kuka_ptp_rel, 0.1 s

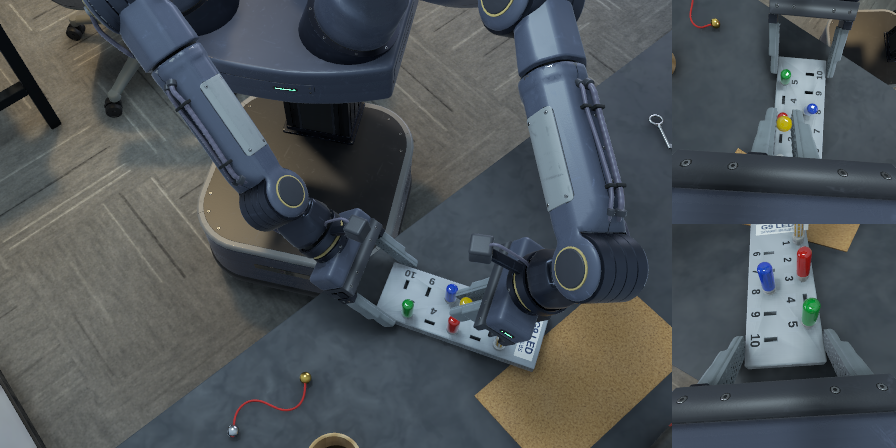R joints -35 76 5 64 39 23 97, 501 321 20, 9 74 -66, 99 -12 0, 84. L joints 34 49 14 46 -2 95 59, 541 414 112, -6 -52 -85, -99 13 -1, 15. Torso joints 453. Camera 915 392 974, -45 -16 -88, -25 97 -5

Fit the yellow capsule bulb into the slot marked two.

R: GRIP(73.7)
L: PTP_REL {A1 0.48, A2 1.46, A3 -0.26, A4 -1.10, A5 -0.14, A6 -0.27, A7 -0.89}
L: GRIP(8.3)
